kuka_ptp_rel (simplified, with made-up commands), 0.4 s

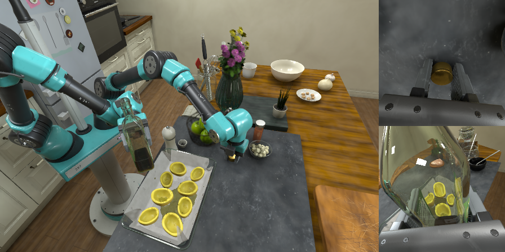R joints -32 33 130 -113 87 -32, 583 -56 215, 82 -55 -14, -56 -83 -1, 62. L joints -7 57 62 -22 66 -68, 793 218 15, 0 0 -100, 100 9 0, 32. Camera 1002 -302 674, -47 58 -66, 80 60 -5

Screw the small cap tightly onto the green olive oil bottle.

R: GRIP(51.6)
L: GRIP(0.0)
